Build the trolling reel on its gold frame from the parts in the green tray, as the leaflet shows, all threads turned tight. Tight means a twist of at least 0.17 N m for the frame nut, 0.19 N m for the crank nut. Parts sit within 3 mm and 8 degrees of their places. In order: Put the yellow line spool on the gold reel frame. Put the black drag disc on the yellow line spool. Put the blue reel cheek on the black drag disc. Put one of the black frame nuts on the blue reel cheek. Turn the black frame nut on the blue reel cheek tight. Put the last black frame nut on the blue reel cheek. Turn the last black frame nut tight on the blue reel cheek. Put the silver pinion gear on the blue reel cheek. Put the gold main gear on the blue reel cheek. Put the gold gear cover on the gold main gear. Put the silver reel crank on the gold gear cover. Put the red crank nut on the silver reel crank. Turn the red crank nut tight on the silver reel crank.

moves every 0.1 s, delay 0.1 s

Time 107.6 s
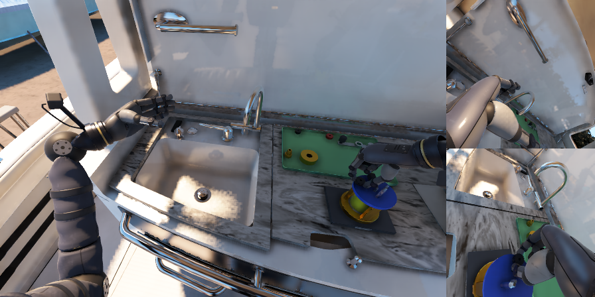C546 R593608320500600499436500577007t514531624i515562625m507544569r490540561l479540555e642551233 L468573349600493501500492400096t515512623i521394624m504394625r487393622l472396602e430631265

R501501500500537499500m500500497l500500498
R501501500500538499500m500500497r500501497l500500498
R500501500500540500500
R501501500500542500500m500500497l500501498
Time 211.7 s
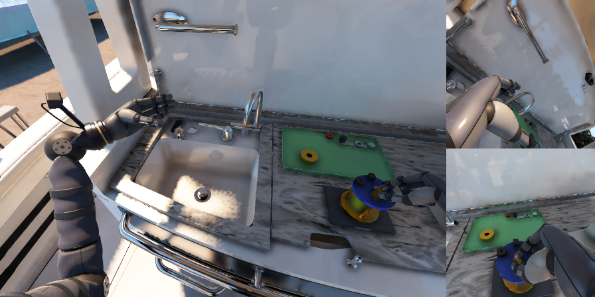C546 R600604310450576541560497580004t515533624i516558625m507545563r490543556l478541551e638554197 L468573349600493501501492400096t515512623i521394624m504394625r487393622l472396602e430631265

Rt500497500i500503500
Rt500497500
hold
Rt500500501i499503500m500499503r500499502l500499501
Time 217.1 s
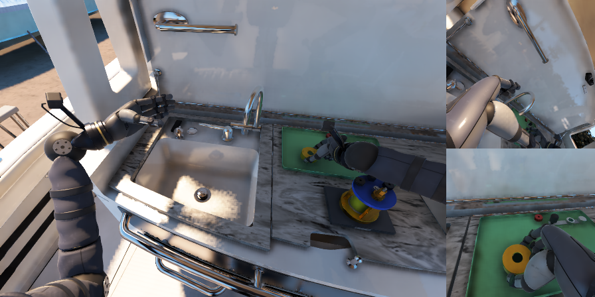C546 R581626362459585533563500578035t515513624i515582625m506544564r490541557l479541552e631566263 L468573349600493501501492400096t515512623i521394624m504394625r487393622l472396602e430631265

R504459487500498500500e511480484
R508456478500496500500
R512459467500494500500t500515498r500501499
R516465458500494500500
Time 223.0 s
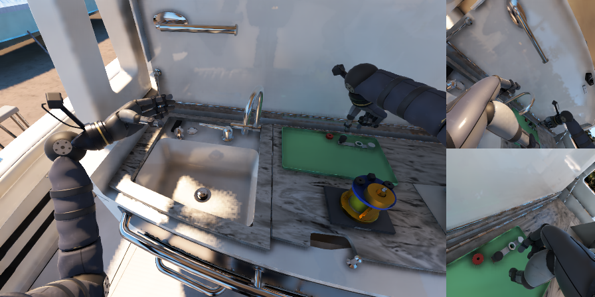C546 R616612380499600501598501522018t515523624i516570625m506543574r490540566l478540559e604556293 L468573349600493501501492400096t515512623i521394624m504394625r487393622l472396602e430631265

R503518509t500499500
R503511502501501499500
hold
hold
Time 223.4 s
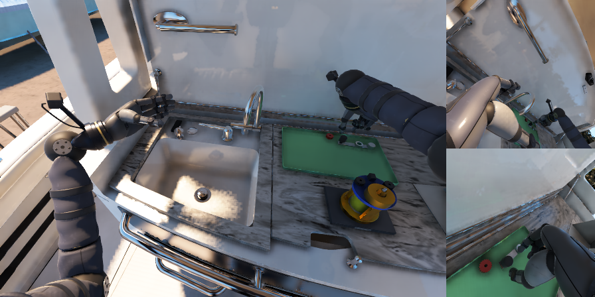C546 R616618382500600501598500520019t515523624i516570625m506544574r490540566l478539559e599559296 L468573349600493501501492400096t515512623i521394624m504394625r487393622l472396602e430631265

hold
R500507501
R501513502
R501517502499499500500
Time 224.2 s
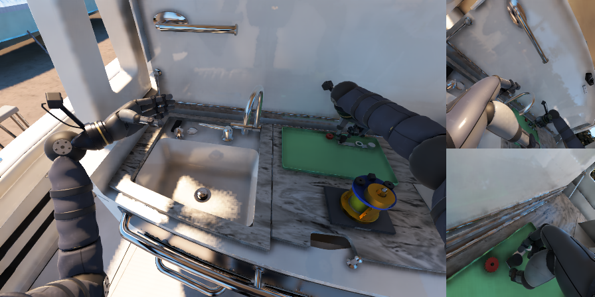C546 R617628383500600500598500521020t515522624i516570625m506544574r490540566l478539559e595565297 L468573349600493501501492400096t515512623i521394624m504394625r487393622l472396602e430631265

hold
R500500500
Rt500504500i499497500
Rt500505500i499496500
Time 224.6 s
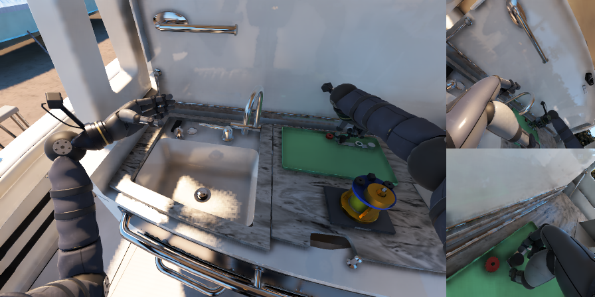C546 R617628383500600500598500521020t515523624i516570625m506544574r490540566l478539559e595565297 L468573349600493501501492400096t515512623i521394624m504394625r487393622l472396602e430631265

Rt500505500
Rt500504500i500495500
Rt500504500
Rt500504500i501495500
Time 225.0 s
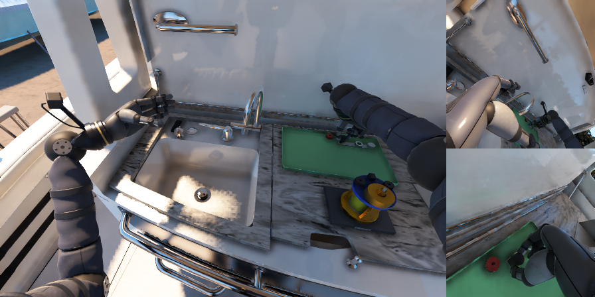C546 R617628383500600500598500521011t515529624i515565625m506543574r490540566l478539559e595565297 L468573349600493501501492400096t515512623i521394624m504394625r487393622l472396602e430631265

Rt500504500i500499500
Rt500506498i501493498
Rt502519494i503480493m500500497r500500498l501501498
Rt504530487i506469486r500500497
Rt504532485i506467484m500500497l501501497
Rt504533485m500500497r500500497
Rm500500497r500500497l500500498
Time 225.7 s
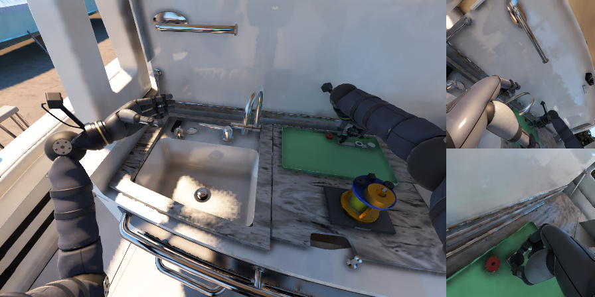C546 R617628383500600500598500521007t516532624i515563625m506544571r490540563l479540557e595565297 L468573349600493501501492400096t515512623i521394624m504394625r487393622l472396602e430631265

Ri506467484m500500497l500500498
Rm500500497r500500497l500500498
R500499500
R500492500m500500497r500501497l500501498
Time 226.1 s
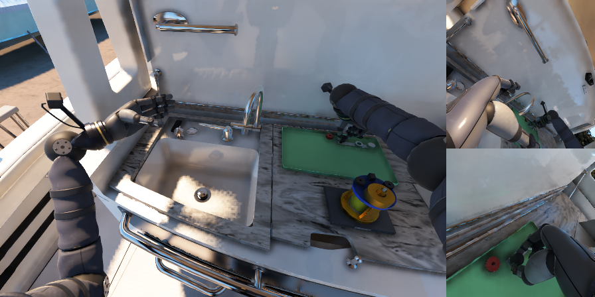C546 R617628383500600500598500521007t516532624i516563625m506544567r491540560l479540554e595565297 L468573349600493501501492400096t515512623i521394624m504394625r487393622l472396602e430631265

R500484499500499500500
R500472497500495500500
R500462494500489500500m500501498r499501499l500501498e529476485
R501463488500480500500e540476477
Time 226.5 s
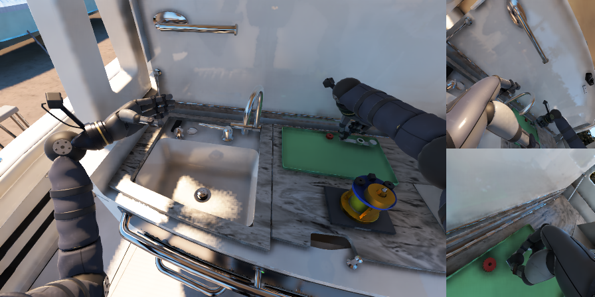C546 R617619382500600500596500527006t516532624i516563625m506544564r491541557l479541552e603559294 L468573349600493501500492400096t515512623i521394624m504394625r487393622l472396602e430631265

R500469483500473500500e544481469 Le500500499
R500475481500470500500r500501499e541486467
R500481481500470500500e536490465
R499485481500470500500
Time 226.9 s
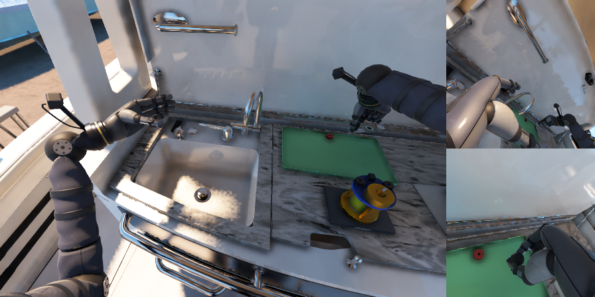C546 R616607376501600500581499558007t516532624i516563625m506545563r490542556l478542551e617553283 L468573349600493501500492400096t515512623i521394624m504394625r487393622l472396602e430631265

R499487480500469500500
R499488478500469500500
R499489477500470500500
R500491477500470500500
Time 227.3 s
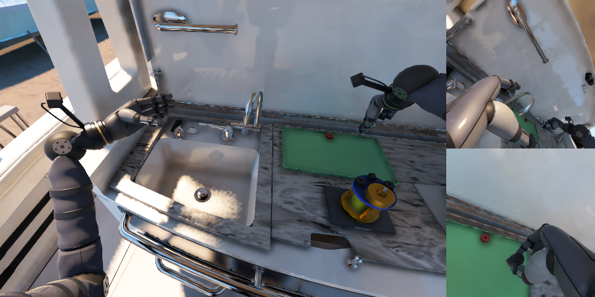C546 R616601366501600501541499591007t516532624i516563625m506545563r490543556l478542551e632551264 L468573349600493501500492400096t515512623i521394624m504394625r487393622l472396602e430631265

R499492477500469501500
R499493477499470501500
R499492477500470500500e509499478
R499492477500470500500
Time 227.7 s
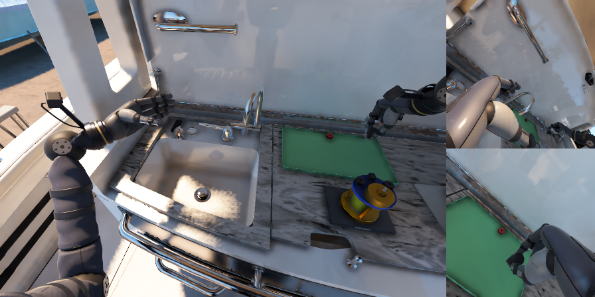C546 R616597356501600501496500600007t516532624i516563625m506545563r490543556l478542551e637552252 L468573349600493501500492400096t515512623i521394624m504394625r487393622l472396602e430631265

R499492477500470501500
R500493477499469501500
R500493477499469500500
R499493477500470501500
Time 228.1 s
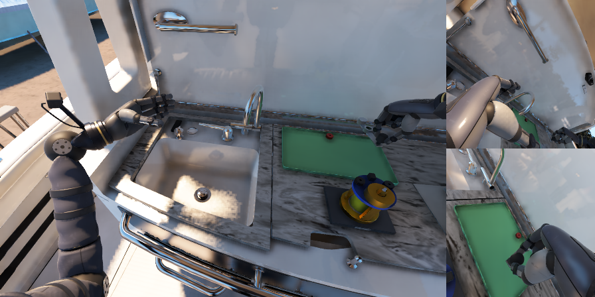C546 R615594347501600501456499590007t516532624i516563625m506545563r490543556l478542551e639553247 L468573349600493501500492400096t515512623i521394624m504394625r487393622l472396602e430631265

R499493477500470501500
R499493477499469500500
R499493477499469500500
R499493477499470500500e498496504
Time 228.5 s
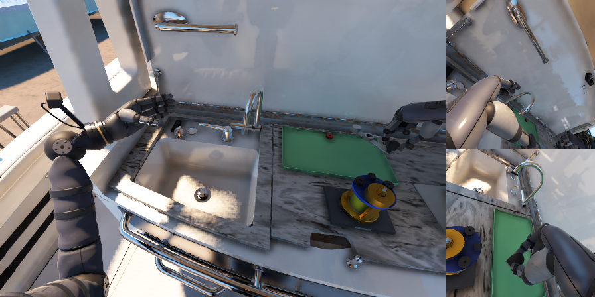C546 R615591336501600502420499561007t516532624i516563625m506545563r490543556l478542551e639554246 L468573349600493501501492400096t515512623i521394624m504394625r487393622l472396602e430631265

R499493477499470500500
R499492476499469500500
R499493475498469500500
R498494472498470500500
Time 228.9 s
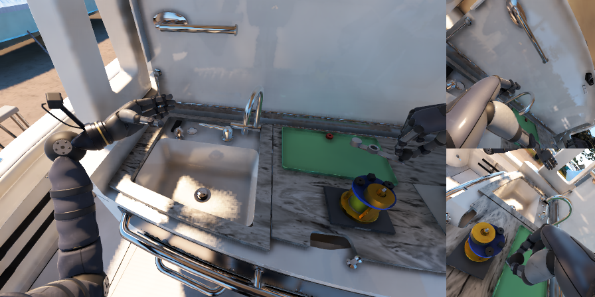C546 R615588324501600502401500512007t516532624i516563625m506545563r490543556l478542551e639553248 L468573349600493501501492400096t515512623i521394624m504394625r487393622l472396602e430631265

R498496469498472500500
R499500468499478500500
R500504471499485500500
R500508481498491500500
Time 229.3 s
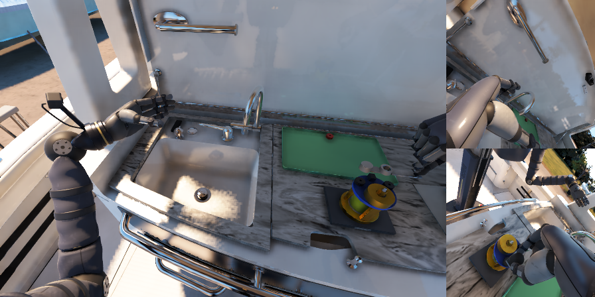C546 R614587311500600502403501475007t516532624i516563625m506545563r490543556l478542551e640554243 L468573349600493501500492400096t515512623i521394624m504394625r487393622l472396602e430631265

R499510492
hold
R500502500500500501500
hold
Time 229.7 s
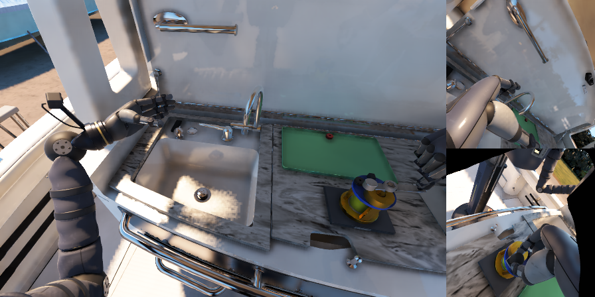C546 R614590307500600500405501470007t516532624i516563625m506545563r490543556l478542551e640555242 L468573349600493501501492400096t515512623i521394624m504394625r487393622l472396602e430631265

R500499499
hold
hold
R499501502502499498500
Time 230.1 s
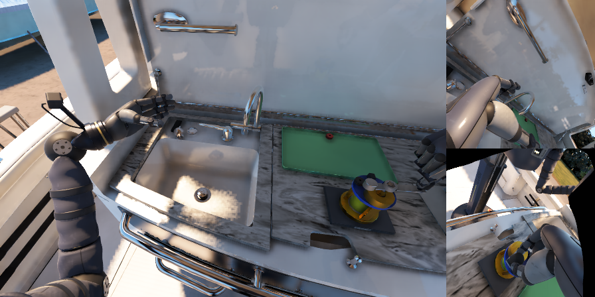C546 R614590307500600501405500470007t516532624i516563625m506545563r490543556l478542551e640555242 L468573349600493501501492400096t515512623i521394624m504394625r487393622l472396602e430631265

R499502503504499496500
R497502502502499493500
R495502501500500491500e499495504
R496503501500500494500
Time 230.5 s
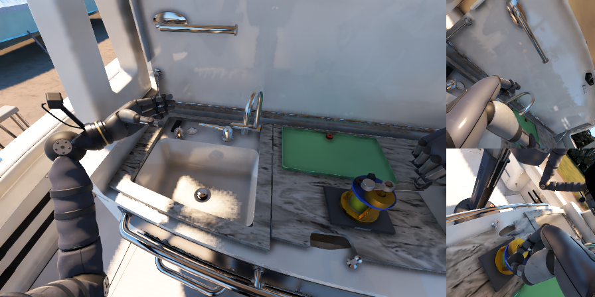C546 R613591309506600504405507468007t516532624i516563625m506545563r490543556l478542551e640554242 L468573349600493501501492400096t515512623i521394624m504394625r487393622l472396602e430631265

R498503500500500498500
R500504499
hold
R502501500
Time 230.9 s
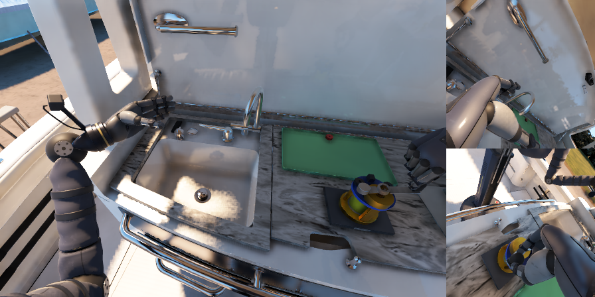C546 R613594309512599503406512468007t516532624i516563625m506545563r490543556l478542551e640555243 L468574349600493501501492400096t515512623i521394624m504394625r487393622l472396602e430631265

R503501500
R503502499500500502500
R504503499500500504500
R505505499501500507500
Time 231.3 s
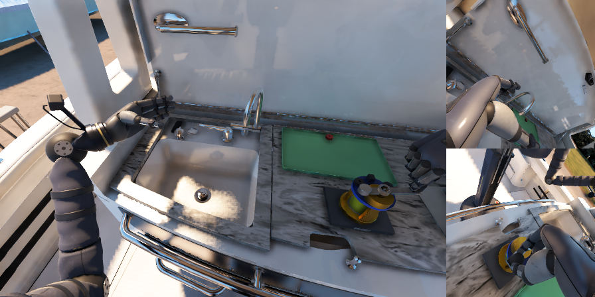C546 R614595308510599503406510468007t515532624i516563625m506545563r490543556l478542551e641555242 L468574349600493501501492400096t515512623i521394624m504394625r487393622l472396602e430631265

R505506499501500508500
R503506500501500507500
R502506500501500506500
R501506500501500505500
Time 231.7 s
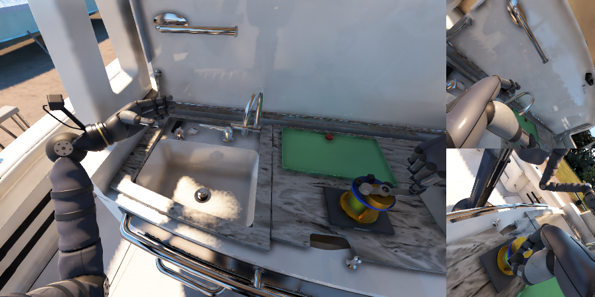C546 R615597308500600505405501468007t515532624i516563625m506545563r490543556l478542551e641556241 L468574349600493501501492400096t515512623i521394624m504394625r487393622l472396602e430631265

R500506500501500503500
R500504500500500502500
hold
hold
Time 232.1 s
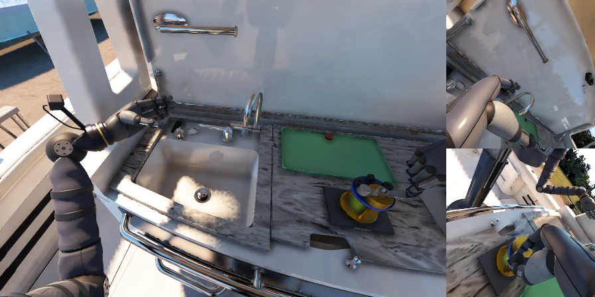C546 R615600308494600505405496468007t515532624i516563625m506545563r490543556l478542551e641557240 L468574349600493501501492400096t515512623i521394624m504394625r487393622l472396602e430631265

Rt504524490i505474489
Rt501509498i501491498
Rt500499500i501501500
Rt500498500i501502500
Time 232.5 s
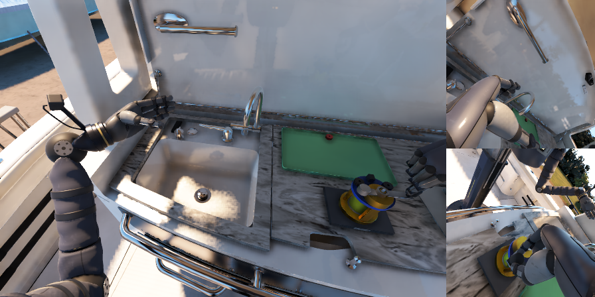C546 R615600308494600505405496468008t515532624i515563625m506545563r490543556l478542551e641557240 L468574349600493501501492400096t515512623i521394624m504394625r487393622l472396602e430631265

Rt500497500i500503500
Rt500497500i500504500
Rt500495500i500504500m500499505r500500503l500499504
Ri500501500m500498507r500499504l500499503
